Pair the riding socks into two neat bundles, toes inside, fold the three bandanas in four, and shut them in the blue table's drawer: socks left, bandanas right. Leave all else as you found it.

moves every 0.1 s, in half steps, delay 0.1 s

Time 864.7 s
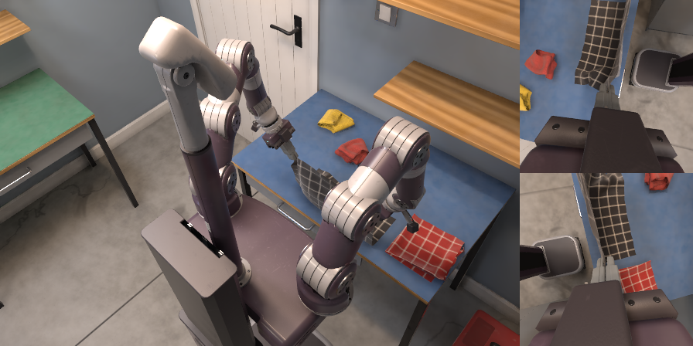C550 R558780438479588542573486567006e555664397 L500780495542588479432515428002e468666483

R469544469491498505500 L468544467492502510500
R469544469491498505500 L468544467494502508500
R468544467493498507500 L468542467494502508500
R469542466493498507500 L468542467494504511500
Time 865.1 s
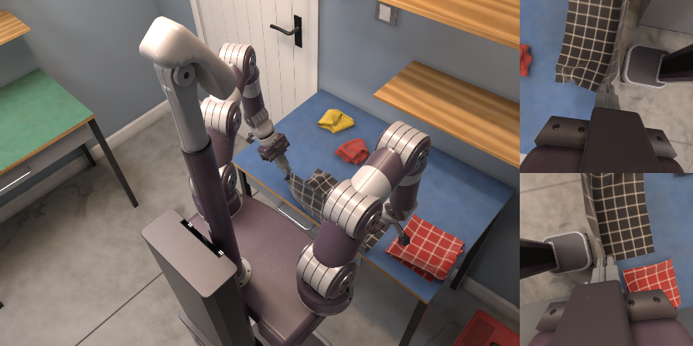C550 R552789432475590536572493569006e556669399 L495789490536589474431507428002e468671486

R468542464491498508500 L468540467494504511500
R466542466491496508500 L466540466494502508500
R468540467491496505500 L466540466494502508500
R466540466491498505500 L466540466494502508500
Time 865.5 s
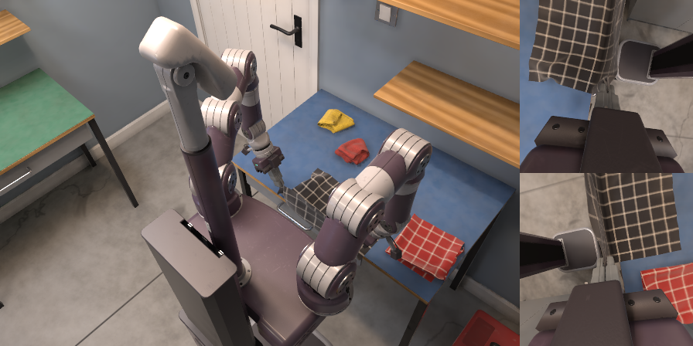C550 R544800424468590529571502571006e559680403 L487800482529590468429498430002e467680491

R468536467493498507500 L469536469494502508500
R472532472494498505500 L473532470494502508500
R480524478496498504500 L478524476495502507500
R485514484497500503500 L485514484498502504500
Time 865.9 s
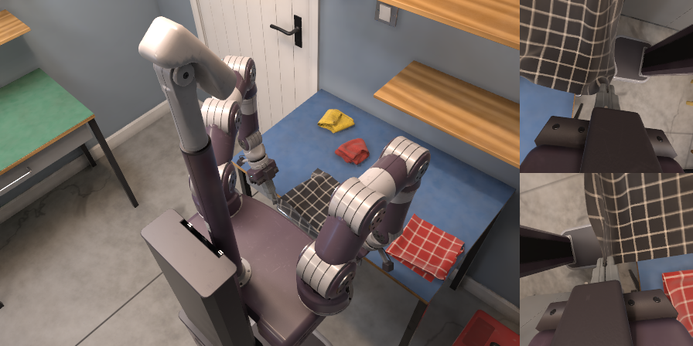C550 R539807418464590524569508571006e560686404 L481807476524590464428492431002e467686494

R492506491499500501500 L492506491
hold
hold
hold
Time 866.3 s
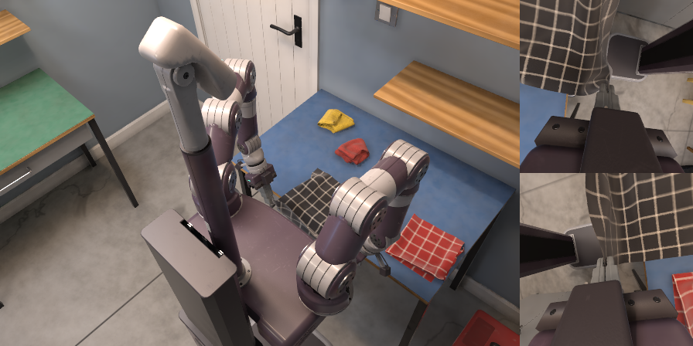C550 R537809417463590523569510572006e561688405 L479809474522590463428490432002e466688495

hold
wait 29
R507490505501500499500 L508490506501500499500
R515482513504502496500 L518480514503498497500
R524474521506502495500 L526474522506498495500
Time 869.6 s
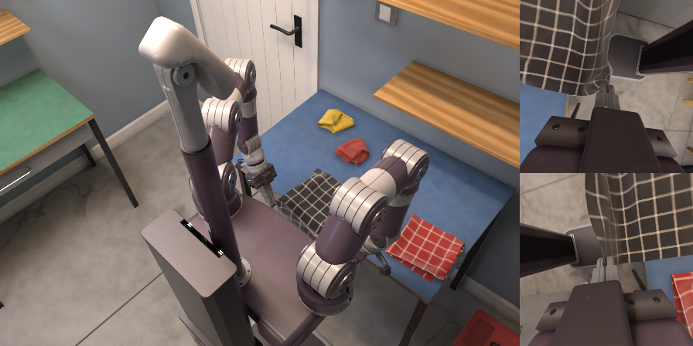C550 R538808418464590523569509571006e560686404 L480808476523590464428491431002e467686494

R531472528507502493500 L531474528507498493500
R534478531507502493500 L535478533506498492500
R534486534509502492500 L535486533506496492500
R535494536507502493500 L537494534506496492500
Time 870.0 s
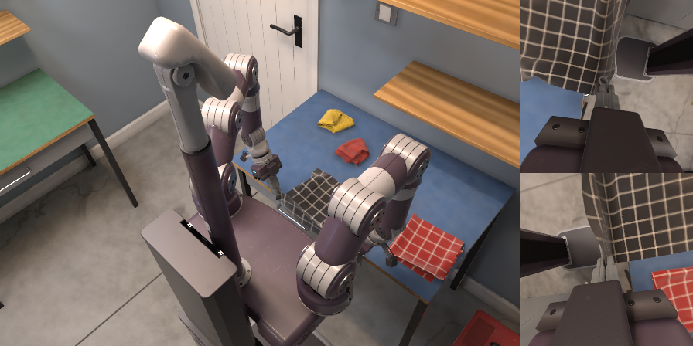C550 R545803424469591529571502571006e560681404 L487803482528591469429498430002e469682492

R537500534507502493500 L537500534507498493500
R537504534507502493500 L538504536507498493500
R538508536507502493500 L538508536507498493500
R538512536506502492500 L538512536506498495500
